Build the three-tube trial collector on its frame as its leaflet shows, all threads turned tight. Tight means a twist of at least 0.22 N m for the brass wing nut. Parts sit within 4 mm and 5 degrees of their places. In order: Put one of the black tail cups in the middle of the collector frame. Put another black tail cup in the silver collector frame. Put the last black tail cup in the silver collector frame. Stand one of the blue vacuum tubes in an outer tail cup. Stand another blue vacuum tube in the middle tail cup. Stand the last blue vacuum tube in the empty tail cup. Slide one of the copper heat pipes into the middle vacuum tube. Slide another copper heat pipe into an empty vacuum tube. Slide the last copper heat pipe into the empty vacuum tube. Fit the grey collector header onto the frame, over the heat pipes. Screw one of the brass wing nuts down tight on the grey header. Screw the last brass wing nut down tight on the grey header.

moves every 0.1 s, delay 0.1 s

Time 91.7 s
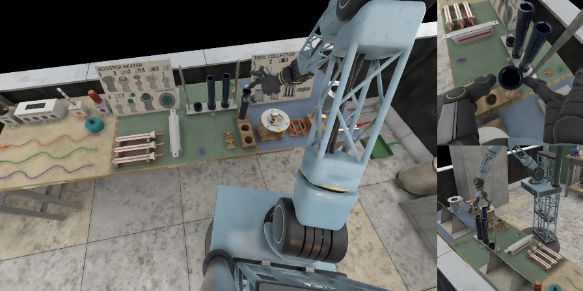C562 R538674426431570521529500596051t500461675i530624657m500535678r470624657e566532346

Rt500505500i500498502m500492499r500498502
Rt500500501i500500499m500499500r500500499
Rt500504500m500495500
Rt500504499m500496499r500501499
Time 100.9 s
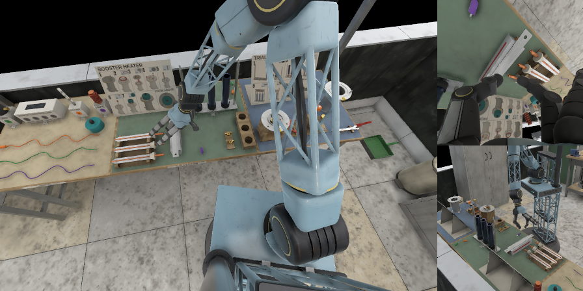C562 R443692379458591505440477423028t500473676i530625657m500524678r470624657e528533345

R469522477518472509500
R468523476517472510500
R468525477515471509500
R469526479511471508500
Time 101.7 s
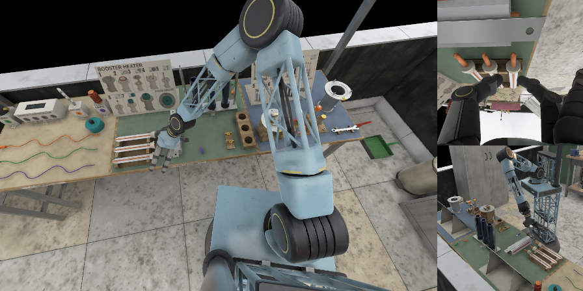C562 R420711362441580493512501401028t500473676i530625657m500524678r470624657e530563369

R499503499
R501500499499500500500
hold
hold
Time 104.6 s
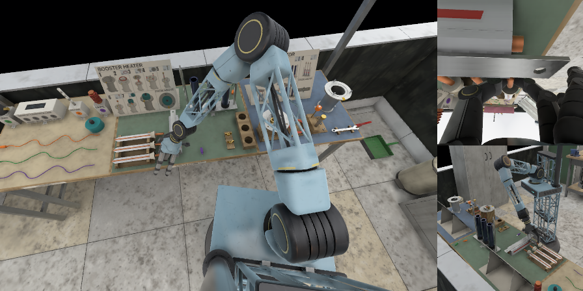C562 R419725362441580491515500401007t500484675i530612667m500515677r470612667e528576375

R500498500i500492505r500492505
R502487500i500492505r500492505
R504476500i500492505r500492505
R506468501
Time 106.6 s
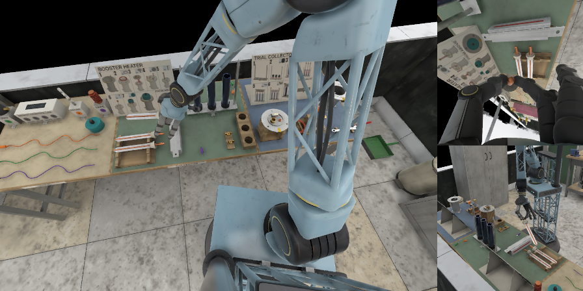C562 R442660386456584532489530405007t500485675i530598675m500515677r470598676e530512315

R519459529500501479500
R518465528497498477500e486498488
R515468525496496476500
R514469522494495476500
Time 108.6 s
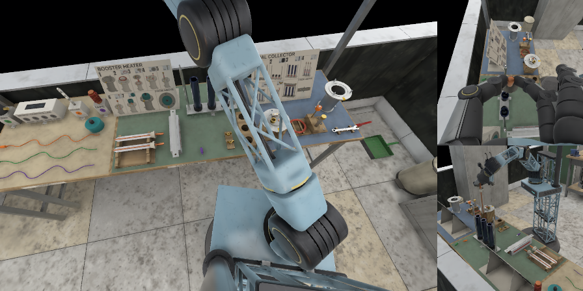C562 R487590450576564506511496401007t500485675i530598675m500515677r470598676e495554348

hold
R500501500500500499500
hold
hold
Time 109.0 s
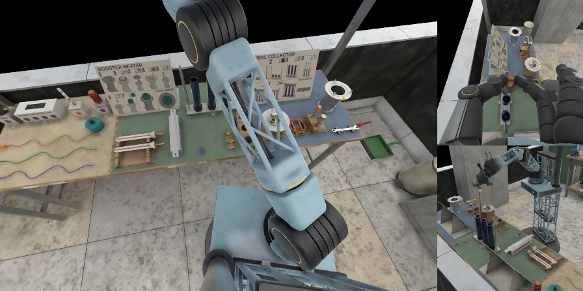C562 R487591451577563506511496401007t500485675i530598675m500515677r470598676e495555349

R501507499501500505500
R501515498501500509500
R501520499
R500522500500500503500
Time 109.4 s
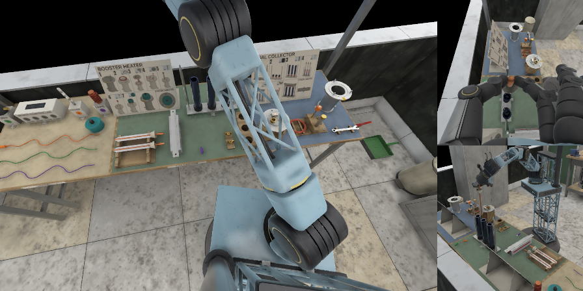C562 R487595451573568507511498401007t500485675i530598675m500515677r470598676e497551348

R498524500
R500522499
R501522499
R500526500
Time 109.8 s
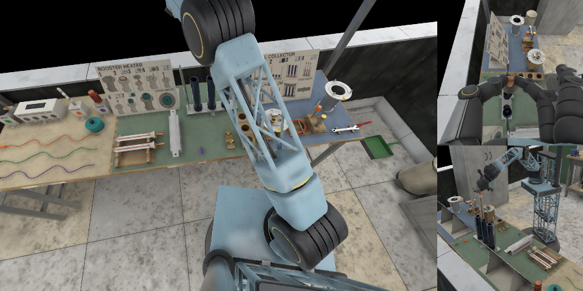C562 R487605451572569507511498401007t500485675i530598675m500515677r470598676e498551348

R501534500
R501540501
R501546501
R500549500
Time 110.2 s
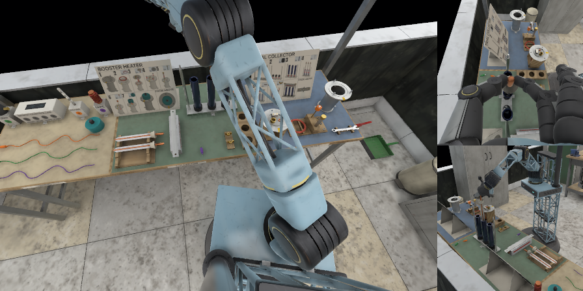C562 R487620451572569507511498401007t500485675i530598675m500515677r470598676e497554350

R501550500
R501548501
R500544501
R500538500
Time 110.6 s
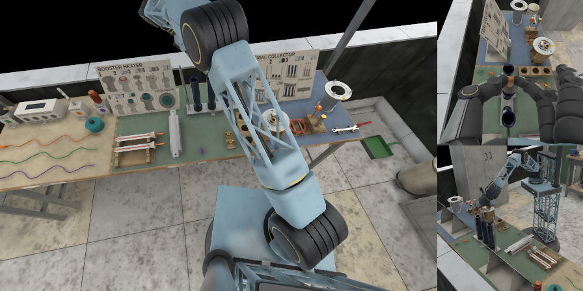C562 R487641451572569506511498401007t500485675i530598675m500515677r470598676e495560353

R500528499
R501520500
R500516500
R500515500
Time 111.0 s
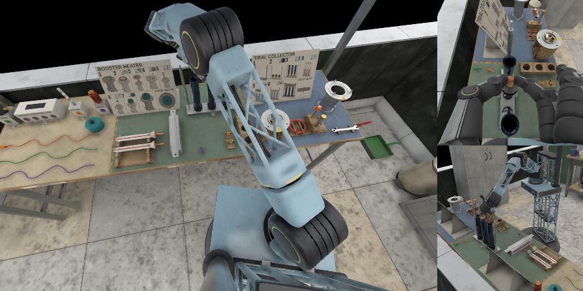C562 R487653451572569506511498401007t500485675i530598675m500515677r470598676e494564355

R500515499
R501514500
R501508500
R500502500
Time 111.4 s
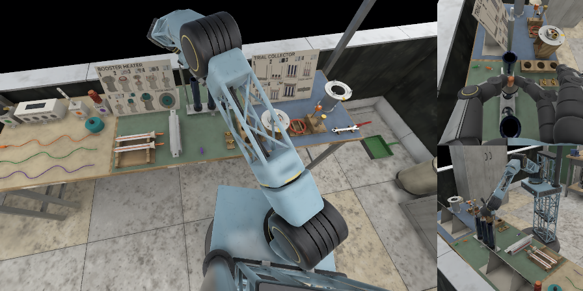C562 R487659451572569507511498401007t500485675i530598675m500515677r470598676e494566356

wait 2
R501502500t500514494m500478490
Rt500505498m500492497
R501503500t500499500m500500501
R500503500m500501500
Rt500499500
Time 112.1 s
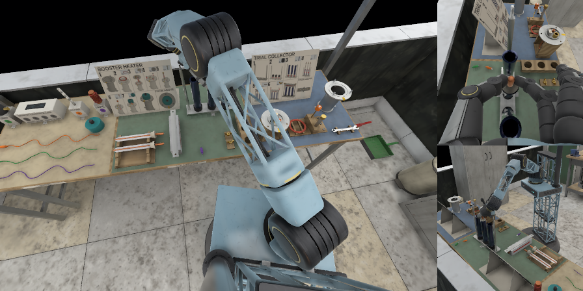C562 R487659451572569507511498401010t500484675i530598675m500517678r470598676e494566356

Rt500499500m500500499
Rt500497500m500502499
Rt500495500m500503500
Rt500497500m500503500
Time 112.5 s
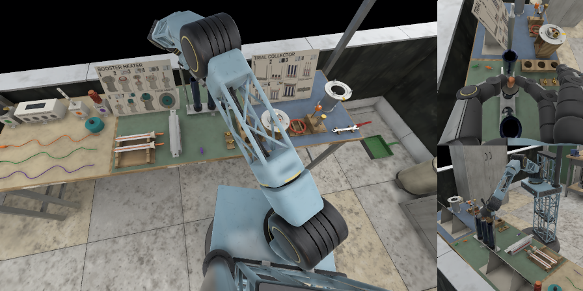C562 R487659451572569507511498401014t500481675i530598675m500519677r470598676e494566356

Rm500501500
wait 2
R501501500
hold
R500501500
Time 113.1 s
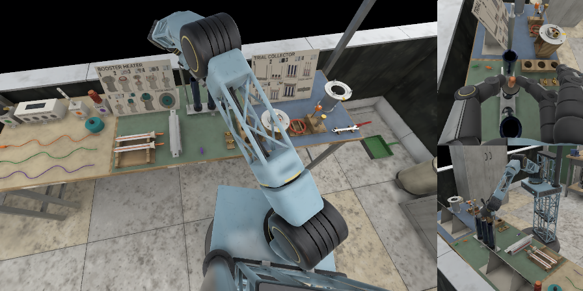C562 R487660451572569507511498401017t500480675i530598675m500520677r470598676e494567356

hold
hold
hold
R496489499t500498500i500503498m500501500r500503498
R490478498500500501500t500495500i500514492m500504500r500514491
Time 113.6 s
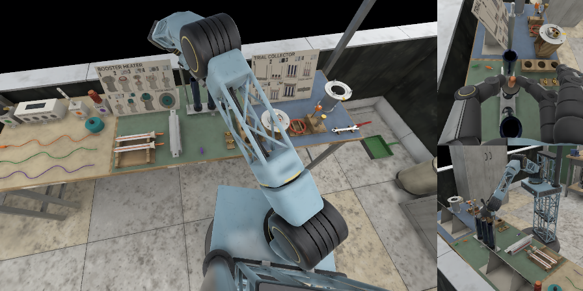C562 R487660451572569506511498401017t500480675i530598675m500520677r470598676e493566356

R483474491500500506500t500494501i500515491m500504501r500520487
R480480483500500512500i500515490r500519487
R484492475501499517500r500514489
R490502470502499521500i500506496r500508493
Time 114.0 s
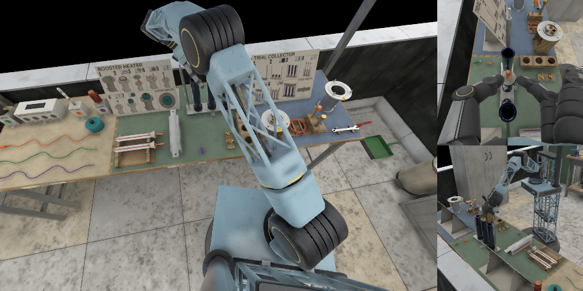C562 R480651446563577507511500401026t500475676i530613667m500524678r470617663e498555350

R494508467502499523500i500506495r500505495
R495511466504498525500i500505496r500503497
R495515466506498526500i500508493r500502499
R493517466507498525500i500507494r500501500
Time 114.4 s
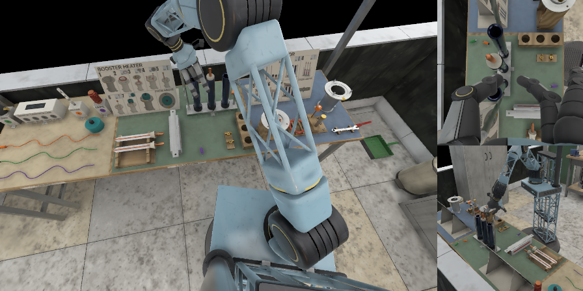C562 R476655433535593514513510401027t500474676i530618662m500524678r470623657e513534340

R490519468508498524500
R486520469508498524500r500499500
R481522469509498523500
R475524470509498521500r500501499
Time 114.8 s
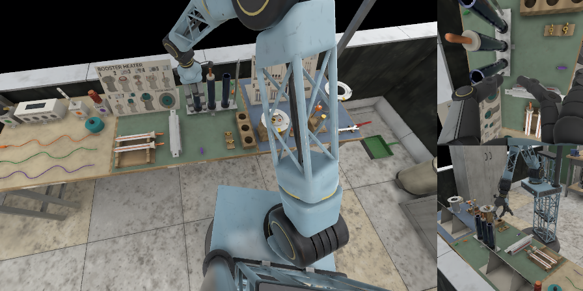C562 R470663420503596526509526404027t500474676i530624657m500524678r470624658e523523330

R469527469508498520500
R464530468505498518500
R460532466502497516500
R457534467497496513500
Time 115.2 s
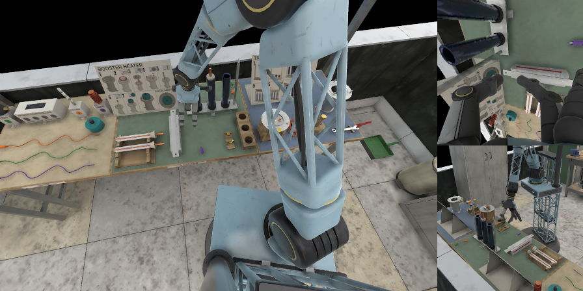C562 R455675407477590536503537407027t500474676i530625657m500524678r470625656e517523327

R457534469492495510500
R463530474488494507500
R467526478487493506500e526532550
R468523480486494506500
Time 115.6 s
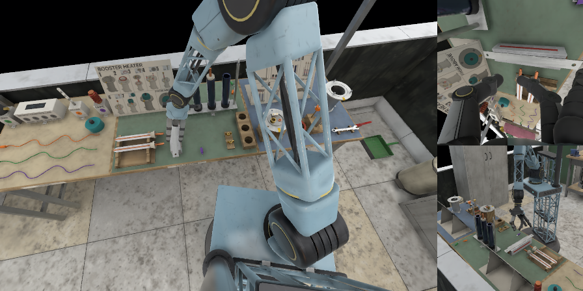C562 R438688395464590523506527404027t500474676i530625657m500524678r470625656e519533342

R468525479485494506500
R469526480485494507500
R471528481487495508500
R472532481489496509500
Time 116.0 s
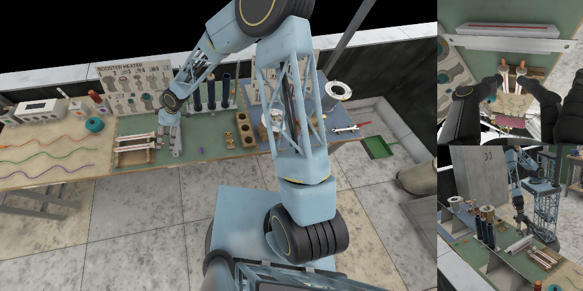C562 R425698385455589502512508401027t500474676i530625657m500524678r470625656e528552361

R477532483492497509500
R487528489496499507500
R494518495
R498509498499500502500
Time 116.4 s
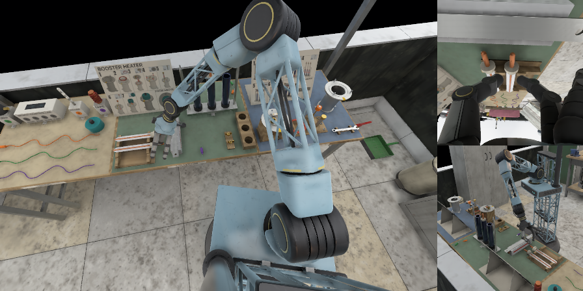C562 R417710379447584493514501401027t500474676i530625657m500524678r470625656e530567371

hold
hold
hold
R500513499500499500500
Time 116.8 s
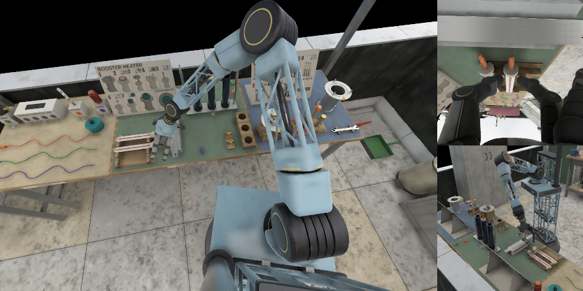C562 R416711379446584492514500401027t500474676i530625657m500524678r470625656e531569372

R501525499
R501530499
R501526499
R500516500501500500500
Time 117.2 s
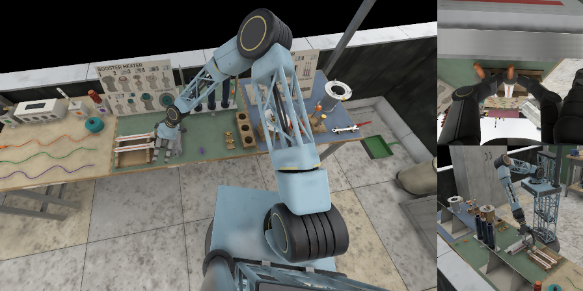C562 R417721379446584491515500401027t500474676i530625657m500524678r470625656e529577375

R500506500
hold
hold
Rt500502500m500498500
